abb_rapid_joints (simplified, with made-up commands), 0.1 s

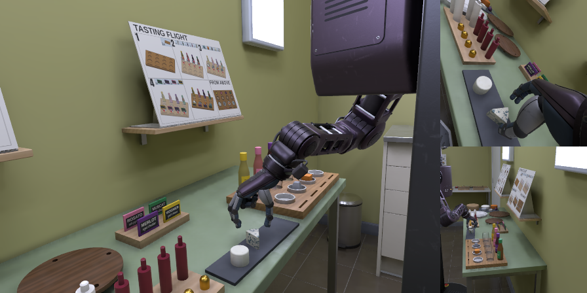R joints 36 21 -97 123 5 -71 51, 250 100 907, 0 1 -100, 59 81 0, 49, tips 13 9 105, 20 70 105, 6 70 105, -8 34 55, -18 33 50. Torso joints 813. Base. Camera -220 428 1178, 86 -47 -18, -48 -87 -4
MoveAbsJ [35.9,21.0,-97.1,122.8,5.1,-71.3,51.1], v10, fine, tool0;
g_MoveTo 48.5;
Set_thumb [12.7,8.8,104.6];
Set_index [19.8,69.8,105.4];
Set_middle [5.6,69.9,105.1];
Set_ring [-8.5,33.8,55.1];
Set_little [-17.8,33.0,50.3];
Set_torso [813.3];
Set_base [0.0,0.0,0.0];

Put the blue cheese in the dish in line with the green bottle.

MoveAbsJ [34.6,21.0,-97.6,120.1,3.7,-68.9,51.0], v150, fine, tool0;
g_MoveTo 48.6;
Set_thumb [12.7,8.6,104.5];
Set_index [19.8,69.8,105.3];
Set_middle [5.5,70.0,105.1];
Set_ring [-8.6,33.3,55.2];
Set_little [-17.6,33.0,50.4];
